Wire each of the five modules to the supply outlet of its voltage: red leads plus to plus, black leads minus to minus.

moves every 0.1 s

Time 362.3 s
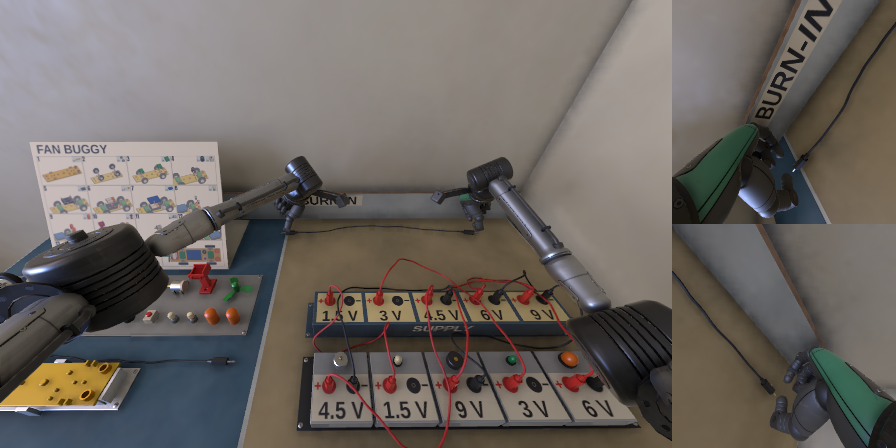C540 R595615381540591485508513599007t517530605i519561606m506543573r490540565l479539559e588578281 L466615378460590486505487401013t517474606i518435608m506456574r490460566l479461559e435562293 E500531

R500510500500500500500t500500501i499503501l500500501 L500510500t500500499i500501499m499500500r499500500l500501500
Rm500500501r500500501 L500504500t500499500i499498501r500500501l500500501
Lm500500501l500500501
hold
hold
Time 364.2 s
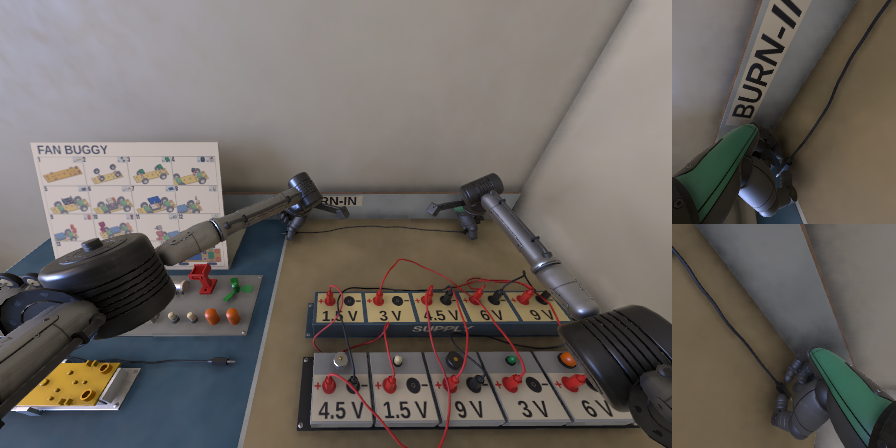C540 R595623381540591486508512599007t517532607i517565608m506543574r490540566l479539560e586580280 L467623379460591487504487401007t517469606i518437608m506456574r490460566l479461560e436564293 E500531

Ri501494500 Lt500497500i500505500
Ri501494500 Li501505500
Rt501501500i501495500 Lt500499500i501505500
Rt501502500i501494500 Lt500498500i501505500
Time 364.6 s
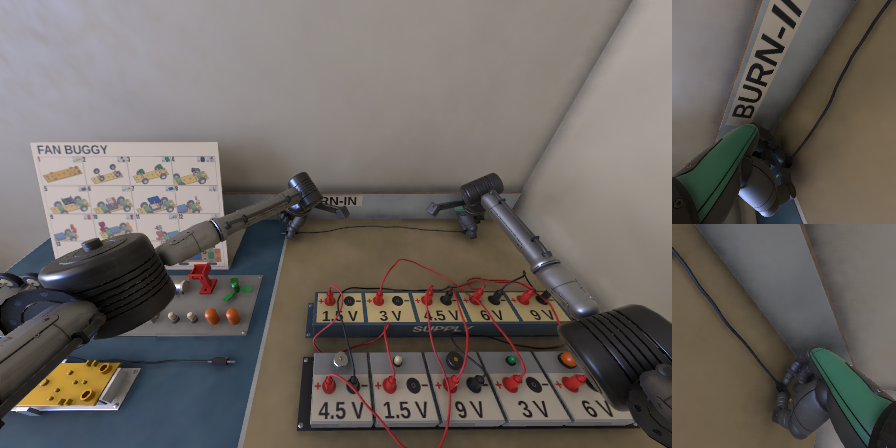C540 R595623381540591485508513599002t518534607i518560608m506543574r490540566l479539560e586580280 L467623379460591487504487401002t517466606i519441608m506456574r490460566l479461560e436564293 E500531

Rt500502500i501494500 Lt500497500i500505500
Rt500498499i500499499 Lt500500499i500501499
Rt500501498i500497498m500500499r500500499l500500499 Lt501497498i501504497m500500498r500500498l500500498
Rt500503497i500497497m500500497r500500497l501501498 Lm500500497r500500497
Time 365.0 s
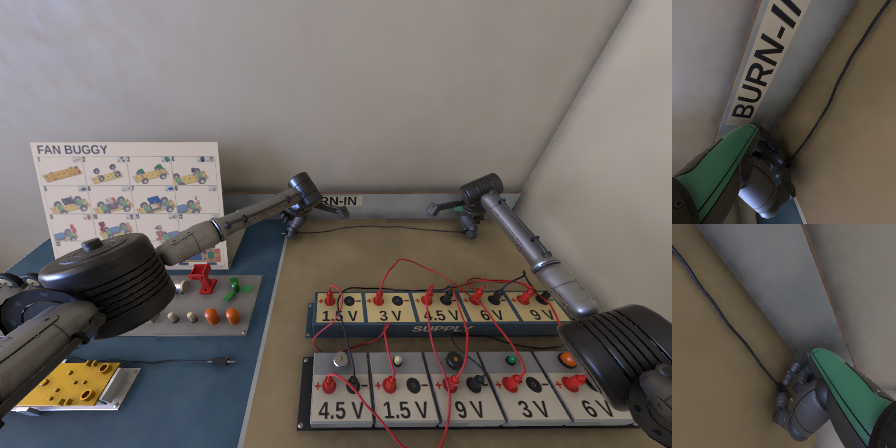C540 R595623381540591485508513599002t518533606i518558608m506543574r490540566l478539559e586580280 L467623378460591486504487401002t518466606i519443608m506456573r490460565l478461559e436564293 E500531

Rl501500497 Lt501495498i501505498m500500497r500500497l501500497
Rt501504498i501495498m500500497r500500497l501500497 Li501506498m500500497r500500497
Rm500500497r500500497 L500500500t501494497i501506497m500500497r500500497l501499498
R500500500500500499500t500505498i501494498m500500497r500500497l500500498 L500500500500500502500t501493497i501507497m500500497r500500497l500500498
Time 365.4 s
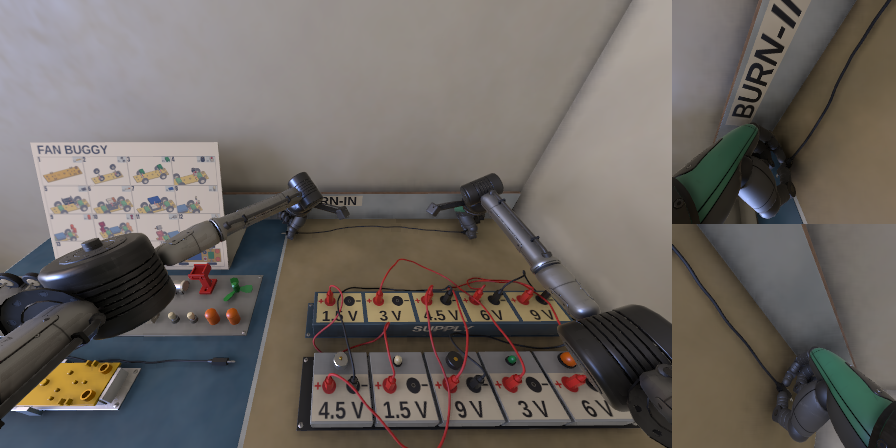C540 R595623381540591485508513599001t518534606i519557608m506543569r491540562l479539556e586580280 L466623378460591486504487401001t518466606i519443608m506456569r490460561l479460556e436564293 E500531

R499500500500499493500t500506498i501493497m500500497r500500497l500501498 L501500500500501508500t501492496m500500497r500500497l500500498
R499501500500498486500 L501500500501502514500m500500497r500500497l500500498
R498502500500498482500t501507497m500500497r499501498l500501498 L501500500502502518500i501508496m500500497l500499498
R498502500501498481500t501508496i501492496m500500497r499501498l500501498 L501501500503502519500m500500497r500499498l500499498
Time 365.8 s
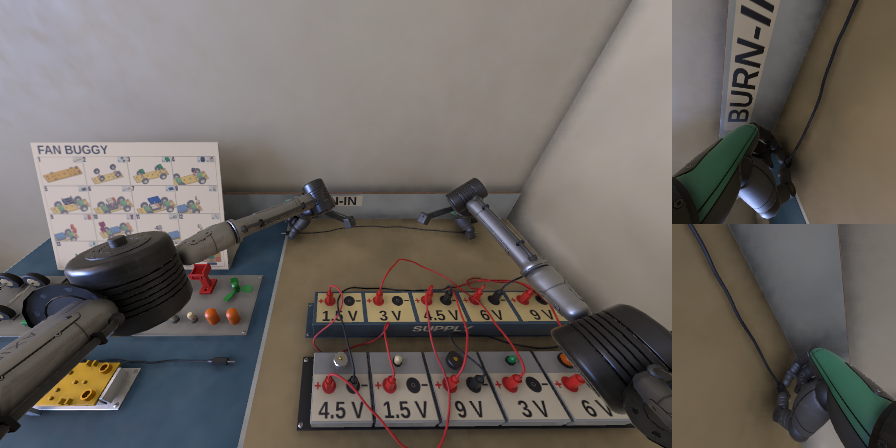C540 R595623381554583486508511599001t517534606i518557608m506543566r490540559l479540554e584581281 L466623378446583488504488401001t518466606i519443608m506456566r491460558l479460553e442564293 E500531

R498502500502498481500r500501498l500501498 L502501501504502519500l500499498
R498502500503499481500m500501498r500501498l500501498 L502501501505502519500m500499498
R498502500505499481500 L502500500506501519500r499499499l500499499
R498503500505499482500 L502500500507500518500
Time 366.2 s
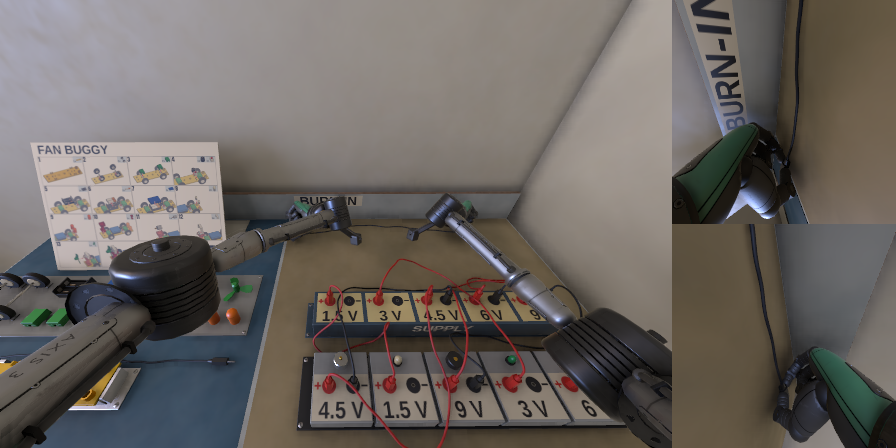C540 R595623381576565492508503600001t517534606i518557608m506544563r490542557l478541551e582583280 L466623379424565494505497400002t518466606i519443608m506455563r490459557l478459551e452565293 E500531

R499503500504499488500m500501499r500501499 L501501500505500512500
L500501501t501492496r500498499
R500502500500500499500
hold
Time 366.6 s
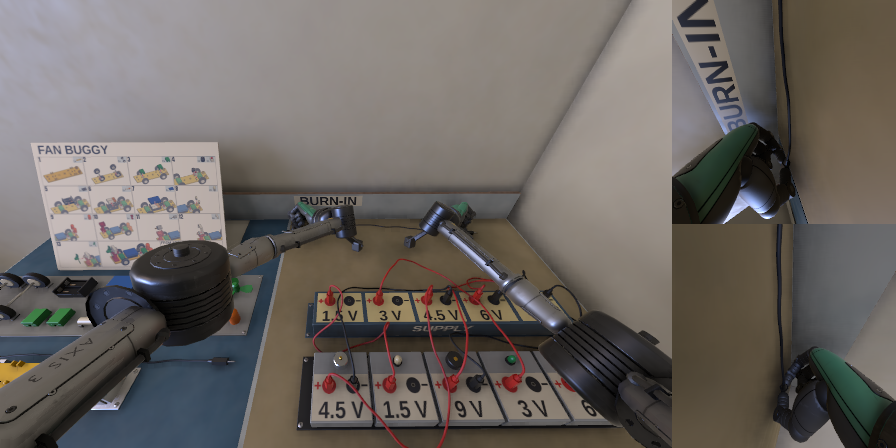C540 R595623382581559494508499600002t517534606i518557608m506545563r490542556l478542551e582584280 L466622379419559496505500400002t517466606i518443608m506455563r490457556l478458551e457566292 E500531

R500501500t502510495i502490495m500500501 Lt501490495i502510495
R500500500t503514492i503487492r500500501l500500501 L500499500t502484491i503514491m500500501r500500501l501500501
R500498500t503515492i503486491m500499502 L500497500i503515491m500500502
R499494501t503516491i503485490r500500502 L501494501t502482490i503516490r500501501
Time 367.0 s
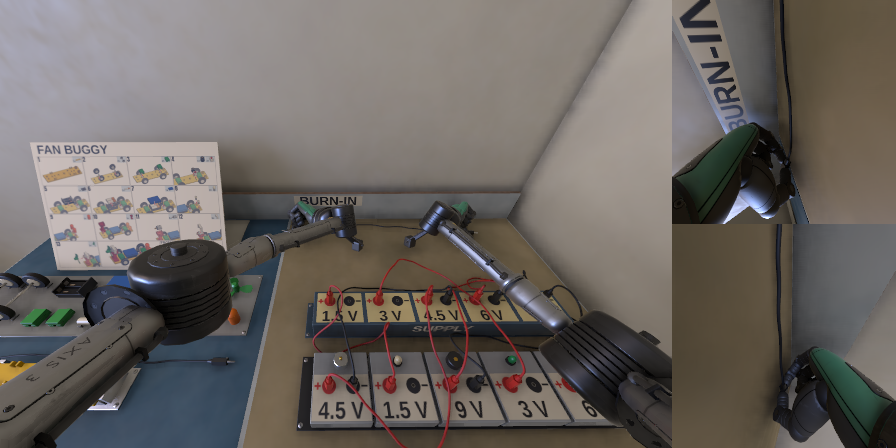C540 R595622381580559494508500600001t517534606i519557608m506545564r490542557l478542552e582584279 L466622379419559496505500400001t517466606i519443608m506455564r490457557l479458552e456566292 E500531

R498490501t503517491 L501490500t502483490
R497485500t502515492i502486492m500500499r499501499 L502486500t501487493i502512493m500500499r500500499l500500499
R497484500t501511494i501489494m500501498l500500499 L502484500t501489494i502511494m500500498
R498488500 L503488500
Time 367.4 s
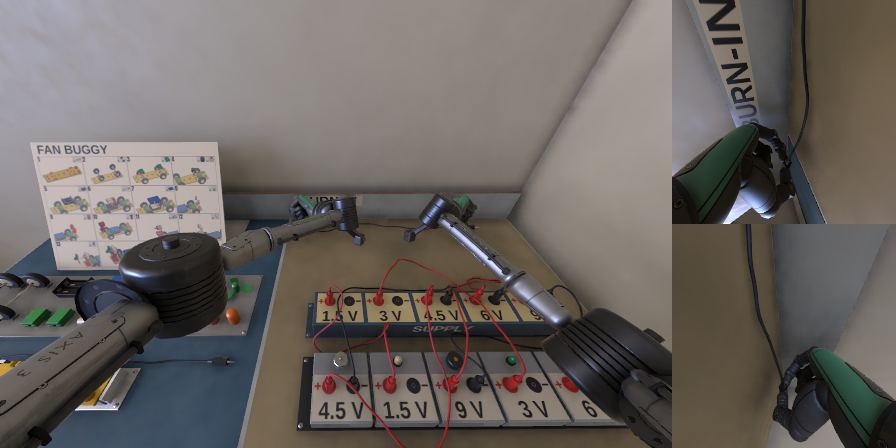C540 R594617381581559494508500600001t518534607i519557608m506545563r490543557l478542552e582583280 L467617379419559496505500400001t518465606i522444609m506455564r490457556l478458551e455564293 E500531

Rr500500499
hold
hold
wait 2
L500507500
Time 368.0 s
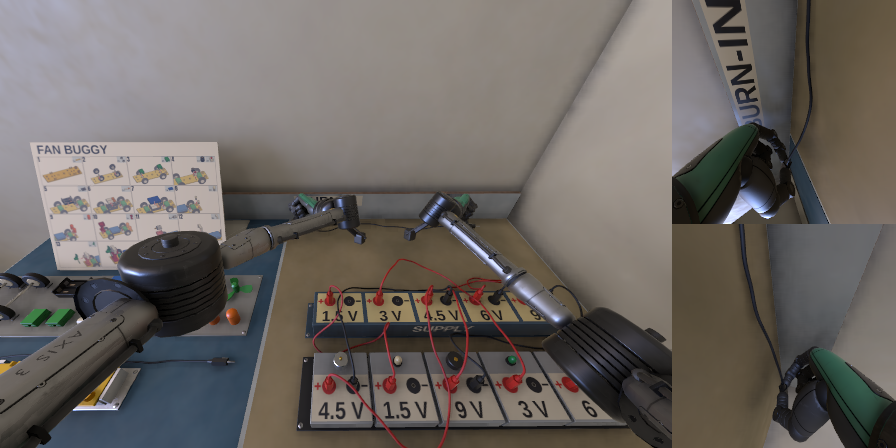C540 R594616381581559494508500600002t518534607i518556608m506545563r490543556l478542551e582583280 L468616379419559496505500400001t517466606i521444609m506455563r490457556l478458551e455564293 E500531

L500514500
L500516499
L500512500
L500507500
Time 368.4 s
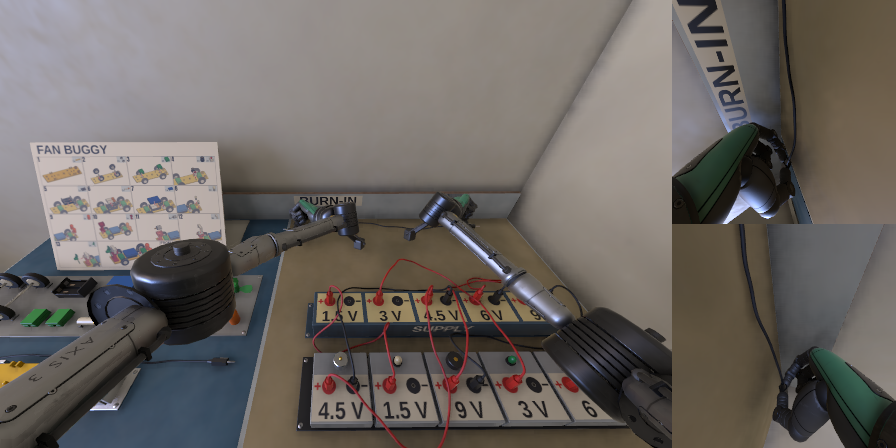C540 R594616381581559494508500600002t518534607i519556608m506545563r490543556l478542551e582583280 L467621379419559496505500400001t517466606i521444609m506455563r490457556l478458551e458566292 E500531

Lt502489494
hold
hold
hold
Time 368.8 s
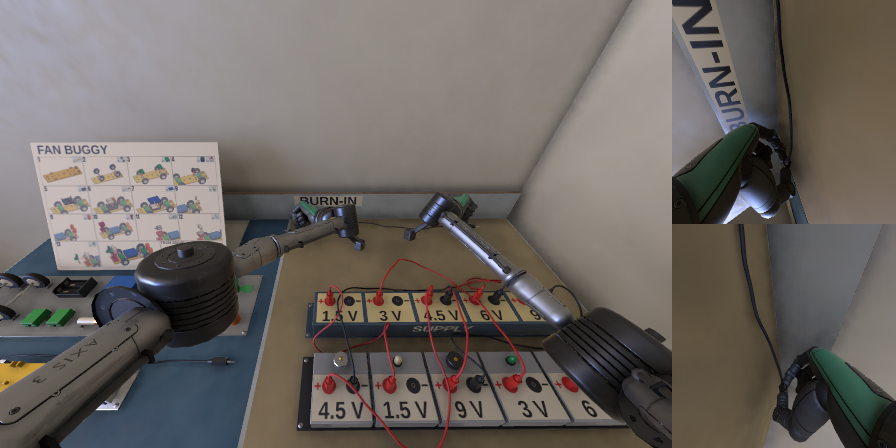C540 R594616381581559494508500600002t518534607i519556608m506545563r490543556l478542551e582583280 L468622379419559496505500400001t518465606i521444609m506455563r490457556l478458551e459566292 E500531

Lt501492497i499508496
Lt500498499i499502499
Lt500501500i501500500
Lt500502500i501499500
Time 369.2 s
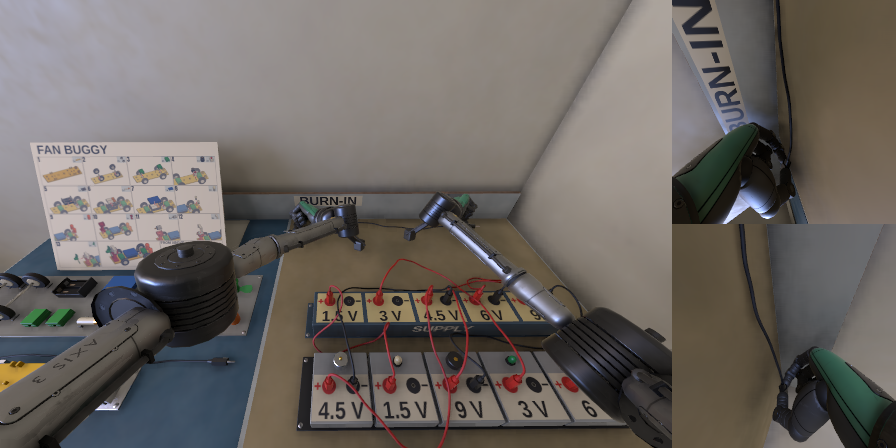C540 R594616381581559494508500600002t518534607i519556608m506545563r490543556l478542551e582583280 L468622379419559496505500400002t518466607i520443609m506455563r490457556l478458551e459566292 E500531

Lt500502500i500498500
R500499500 Lt500503500i500497499
Lt500506499i500492499m500501503r500501502l500501501
Lt500505500i499492499m500501506r500501504l501503503
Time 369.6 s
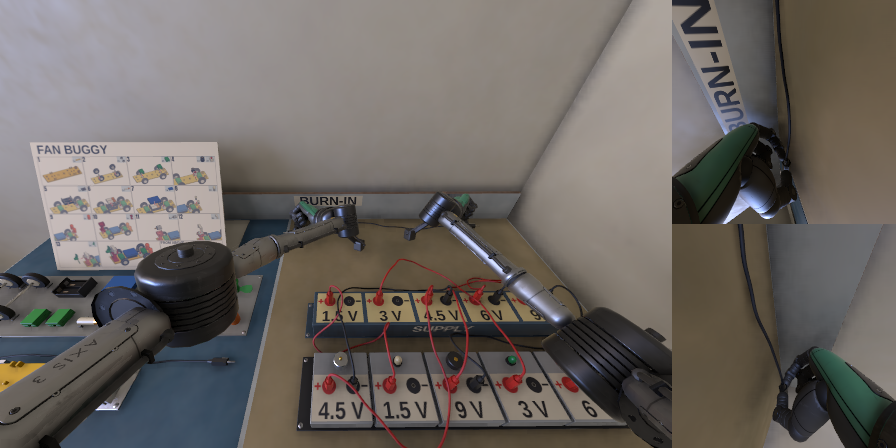C540 R594616381581559494508500600002t518534607i519556608m506545563r490543556l478542551e582583280 L467622379419559496505500400008t517471606i521439608m506456563r490458557l478459551e459566291 E500531

Lt500502500i498495500m500500506l500502505
Li498499500m500500506r500501506l500501503
Li498500500m500500505l500500502
Lm500500504r500501505l501500502
